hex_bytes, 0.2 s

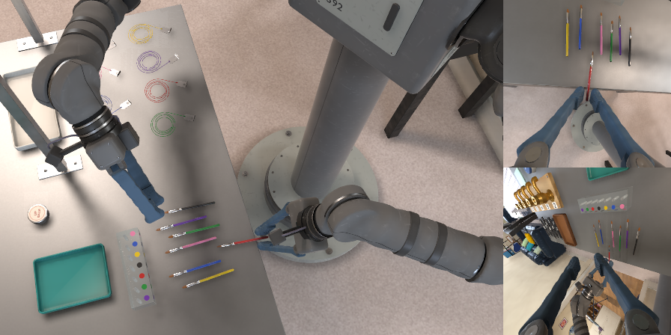R -139 848 278, 46 71 -54, -14 65 74, 30. L 69 1030 272, -52 85 5, -18 -17 97, 13. Camera 1039, 4 92 39, 100 -4 0

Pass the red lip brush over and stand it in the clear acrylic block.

800800800800800800C127FF806804800800800FFF
